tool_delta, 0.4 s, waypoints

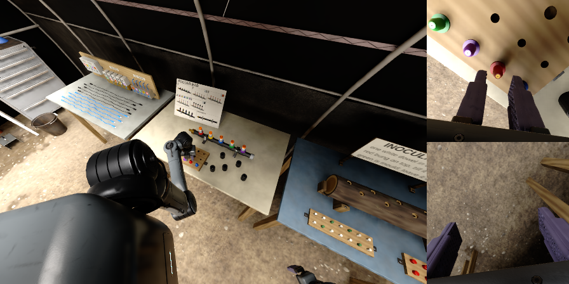R 342 794 -141, 0 100 0, -29 0 96, 94. L -153 818 445, 0 100 0, 100 0 4, 28. Base. Head 73 55. Camera 1720, 0 82 58, 100 0 0

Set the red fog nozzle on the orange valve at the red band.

R500500500 L500500535501500501500 B500500500
